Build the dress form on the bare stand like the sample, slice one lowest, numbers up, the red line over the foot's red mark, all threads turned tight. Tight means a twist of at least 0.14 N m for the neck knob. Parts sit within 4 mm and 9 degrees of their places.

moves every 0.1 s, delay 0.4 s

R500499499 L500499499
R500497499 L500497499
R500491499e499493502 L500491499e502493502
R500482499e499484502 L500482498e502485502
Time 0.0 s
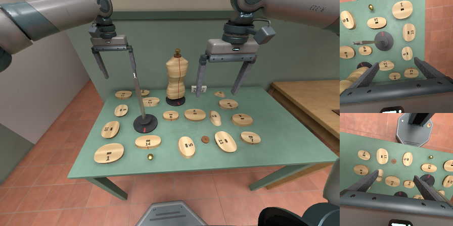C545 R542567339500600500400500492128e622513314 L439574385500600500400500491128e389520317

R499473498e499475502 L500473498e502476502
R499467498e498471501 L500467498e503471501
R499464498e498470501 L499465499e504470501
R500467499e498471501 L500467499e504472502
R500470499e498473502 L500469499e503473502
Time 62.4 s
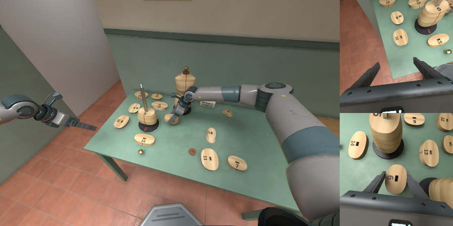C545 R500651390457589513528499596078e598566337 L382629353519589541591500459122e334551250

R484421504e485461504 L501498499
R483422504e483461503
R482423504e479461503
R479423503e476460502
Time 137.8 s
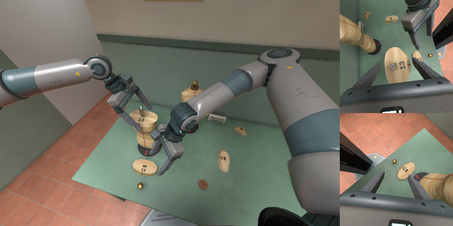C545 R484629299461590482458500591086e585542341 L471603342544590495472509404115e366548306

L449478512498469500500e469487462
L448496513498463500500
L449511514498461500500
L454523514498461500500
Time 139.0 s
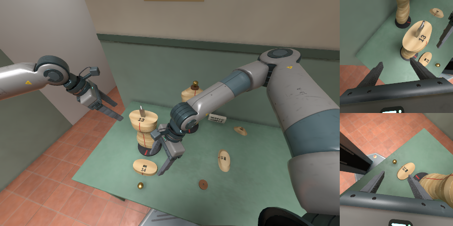C545 R484628299461590482458500591086e586542341 L434605352533590528561502420098e345549279

L481533504500485499500e498514496
L489520502500493500500
hold
hold
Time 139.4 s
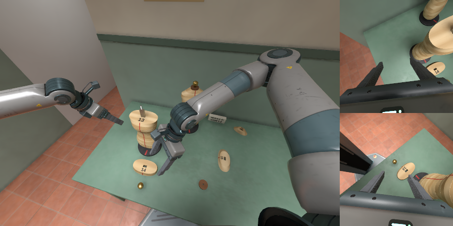C545 R484629299461590482458500591086e586543341 L423622355521590538588500452098e343555276

hold
hold
B497499503
B487498513
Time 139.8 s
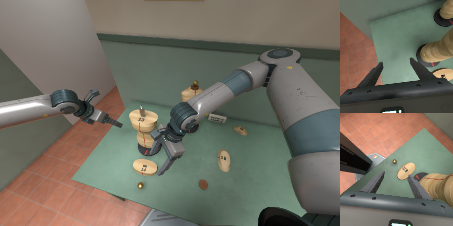C545 R484628299461590482458500591086e586542341 L419628356518590540592500460098e343556275

B473495528
B459491542
B448488553
L502497496 B440487560
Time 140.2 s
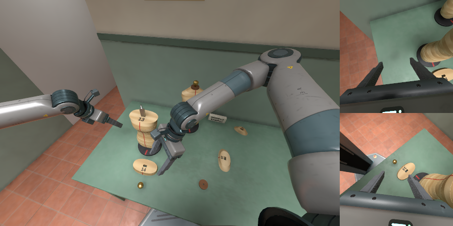C546 R484628299461590481458500591086e586542340 L419629355517590539592500460098e343556274

B438486563
B440486562
B445487558
B453489549
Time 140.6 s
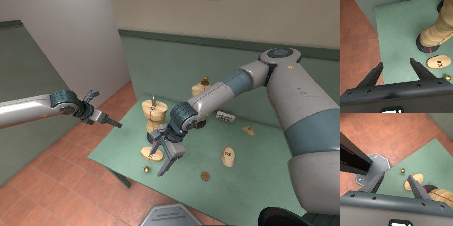C545 R484628299461590482457500591086e586542341 L420628355517590540592500460098e343556275

B464492537
B478496523
hold
hold
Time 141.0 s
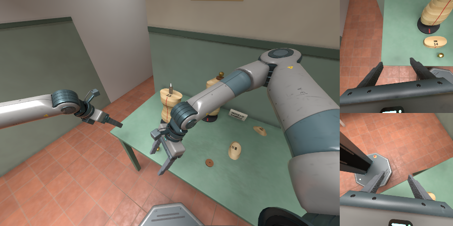C545 R484628300461590482458500591086e586543342 L420628357517590540592500460098e343556277

hold
hold
hold
hold
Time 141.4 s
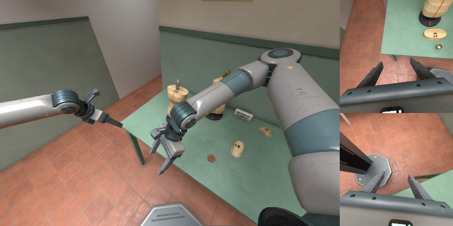C545 R484628301461590482458500591086e586543343 L419628357517590540592500460098e343556277

hold
hold
R510501503 L509501500500499500500
R522502505500499500500 L520502500500497500500
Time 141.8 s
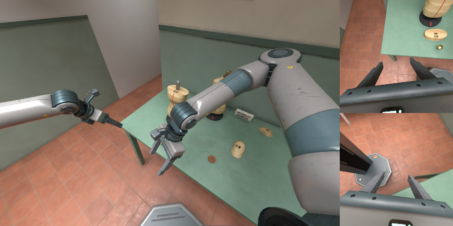C545 R484628299461590482458500591086e586542342 L419628356517590540592500460098e343556276

R543505510501497498500 L537505500500490501500
R560508515502495497500e558496478 L550508501500481501500
R573510520502493495500e567494471 L560511502501472502500
R579511523502491495500e568493465 L563512502501466502511
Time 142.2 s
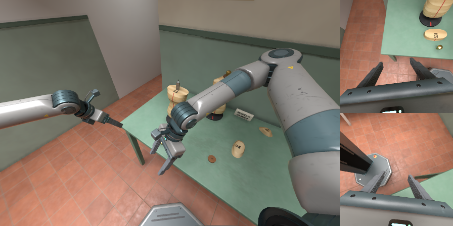C545 R486628300461590482458500591086e589543340 L422629356517590540592500461098e344556277

R581511522502490494500 L564512501501463502500
R582511523503489494500 L565511501501461501500e586521576
R583512522503489493500 L565512500501461501500e594522569
R583512522504489493500 L565512501500461502500
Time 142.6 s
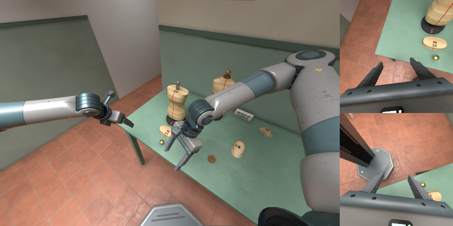C545 R507631306466592481451500587086e609541332 L438632357505590543599502486108e357561297

R582511523504490493500 L564513500500462502500e600515550
R582511523504490493500 L564513501500462502500e600500542
R582511524504490494500 L564513503500462501500e603483535
R582512524504490494500 L562514506500462501500e600483526
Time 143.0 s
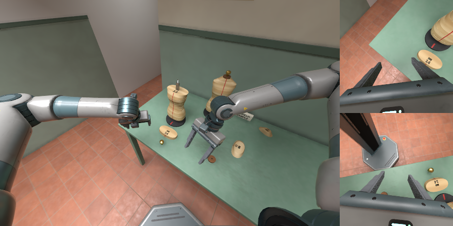C545 R533635314474594480441500581086e630542317 L459637357485590540595503530109e386568320

R582512524504490494500e534517454 L558518512500468501500
R581512524505490493500e528516458 L551524514500476500500
R581513525505489493500e523515462 L535527514500486499500
R579515524505490493500e519510466 L518526511
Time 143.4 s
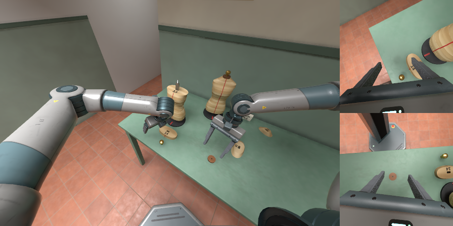C545 R557639321480596482433501575086e641543304 L477641358469590531578505563109e410568330

R573517522504492494500e515509472 L505518507
R564519519503494496500e510507480
R545521513502496497500
R526522508
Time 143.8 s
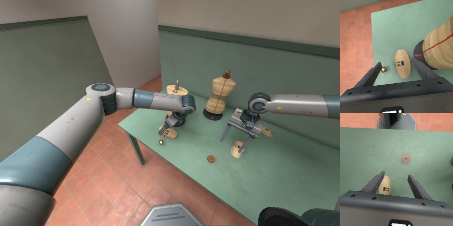C545 R586644329489598485424501565086e653549286 L493649363461590520557506582109e438570334

R511516504 L499500500500500500500
hold
R500502500 L499499499
hold
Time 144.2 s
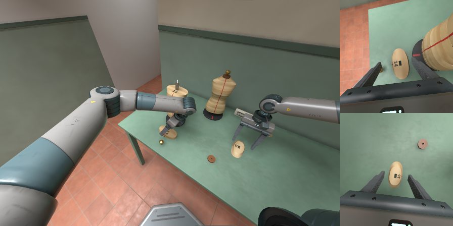C545 R603650334492599487421502561086e656551281 L494652364462590521557505582109e438571334

hold
hold
hold
hold
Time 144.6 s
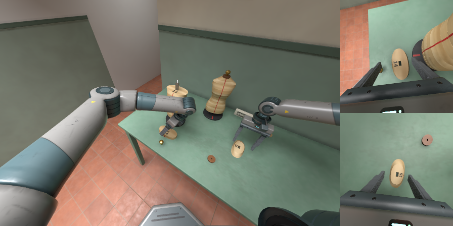C545 R604653335493599487421503561086e655552281 L494652364461590521557506582109e439572334

hold
R498498499 L498499499
R497498499 L497499499
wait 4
L498504502
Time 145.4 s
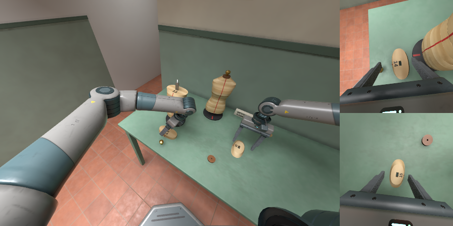C545 R604653335493599487421503561086e655552281 L494652364461590521557506582109e438572334

L497511505
L496522507
L496530506
L497530504
L498525502
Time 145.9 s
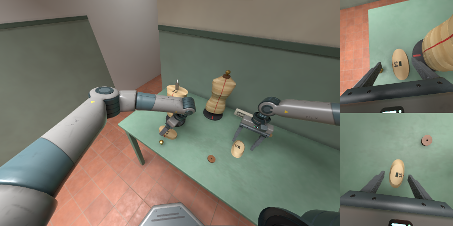C545 R604653335493599487421503561086e655552281 L493653365461590521557506582109e438572334

R499498499 L499515500
hold
hold
hold
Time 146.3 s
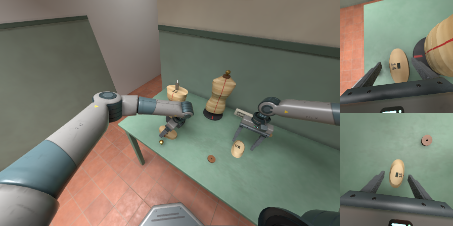C545 R604653335493599487421503561086e655552281 L492662367461590520557506582109e439577333

L500499499501500500464
hold
hold
hold
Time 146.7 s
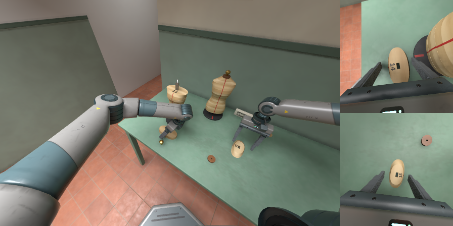C545 R604653335493599487421503561086e655552281 L492665367461590521557506582109e439579332

L498499499
L491500499
L480500500
L464501501
L451501500
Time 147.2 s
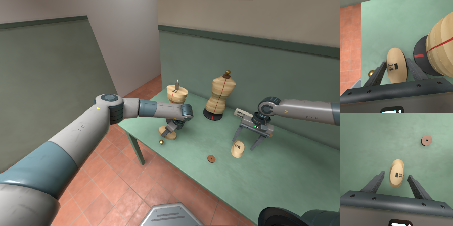C545 R604653335493599487421503561086e655552281 L492665367461590521557505582075e440579332

L444501494
L442501486
L445501475500501500500
L450501468e450496490
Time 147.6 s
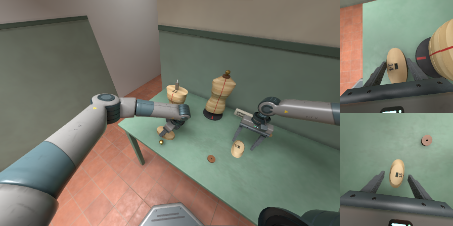C545 R604653335493599487421503561086e655552282 L486665367461590522557505582075e431578332

L460501468
L470501473499501500500
L482501482
L490501490499500500500
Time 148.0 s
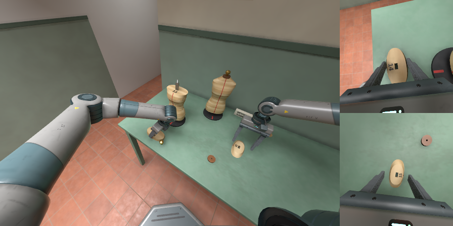C545 R604653335493599487421503561086e655552281 L468665363462590522558505582075e413577330

hold
hold
hold
L499499499500500500500
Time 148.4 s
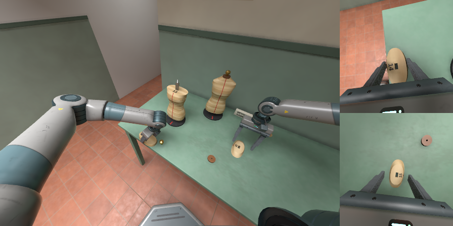C545 R604653335493599487421503561086e656552282 L460665355462590522559505581075e406576328

hold
hold
hold
L499499499500500500512
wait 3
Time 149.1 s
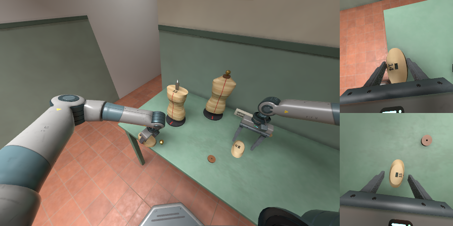C545 R604653335493599487421503561086e655552281 L459665355462590522559505581075e405576328

L499500499502500498500
L499501498507500495500
L499502497512500491500
L499501497516500489500
L500500497516500489500
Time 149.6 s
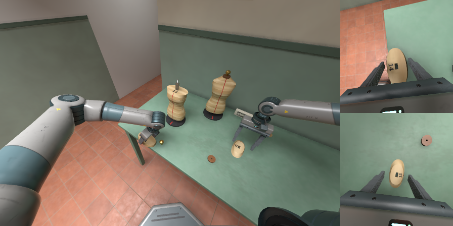C545 R604653335493599487421503561086e656552281 L459665355462590522559505581087e405576328

L500499498511500492500
L500499499505500496486
L500499500
hold
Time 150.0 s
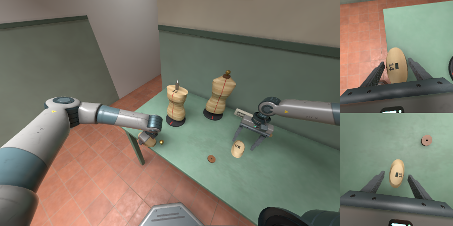C545 R604653335493599487421503561086e655552281 L459665354469590532558492581087e400578325

hold
L500496500
L503489504500500500496
L507476509e506483507
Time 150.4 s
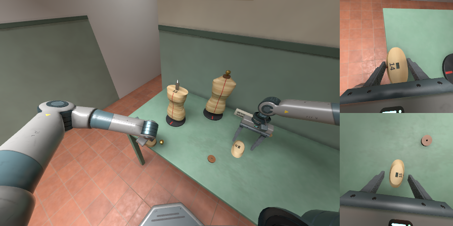C545 R604653335493599487421503561086e656552281 L459665354475588540558481579076e396579323

L513459517e509474510
L518444522e514464513
L523433525e518459514
L525428525e521455514
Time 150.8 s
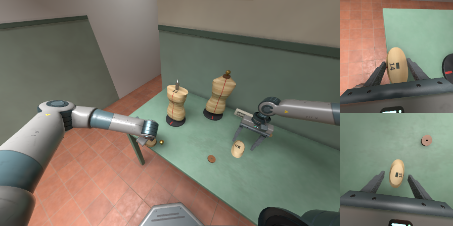C545 R604653335493599487421503561086e656552281 L460664355475588540558481579076e396578324

L526426524e521456512
L526425523e523455511
L526425523e523454508
Re499501502 L527425523501501500500e526455507
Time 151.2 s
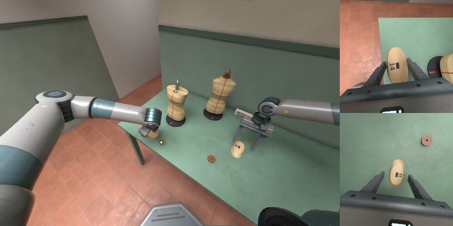C545 R604653335493599487421503561086e656552281 L466646362475588539558481580076e402565328

L527425522e527456505
L528425522e531457504
L528427522e532453501
L529428524e538446498
